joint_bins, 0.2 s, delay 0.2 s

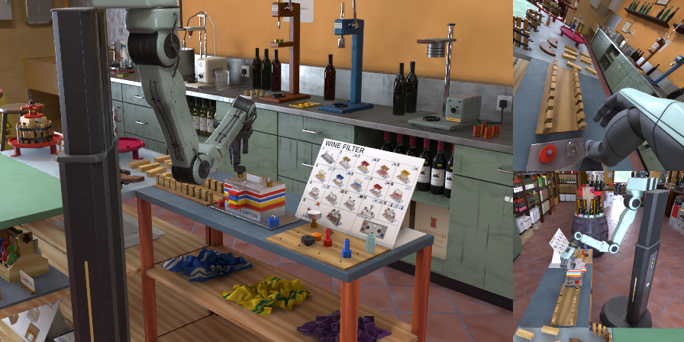R joints -60 16 104 22 -87 -31, 280 527 157, -1 3 -100, -10 99 3, 42, tips 24 30 147, 31 91 150, 8 92 150, -13 48 79. Torso joints 699. Base. Camera 352 -1785 763, 0 96 -27, 100 0 -1

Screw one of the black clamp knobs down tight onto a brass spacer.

134 127 130 131 125 123 112 127 124 128 128 128 128 128 128 128 128 128 128 128 128 128 128
